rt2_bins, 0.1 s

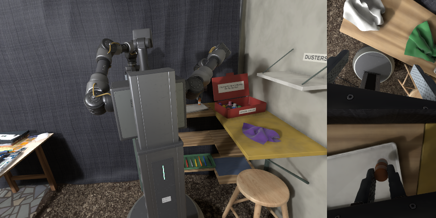R 509 -512 79, 13 0 -99, -3 -100 0, 21. L 554 24 294, 0 0 -100, 0 -100 0, 110. Base. Camera -802 112 548, 91 -20 -36, -25 -97 -8

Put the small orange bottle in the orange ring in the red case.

0 124 130 142 128 128 128 229 128 128 128 128 128 128 0 128 128 128
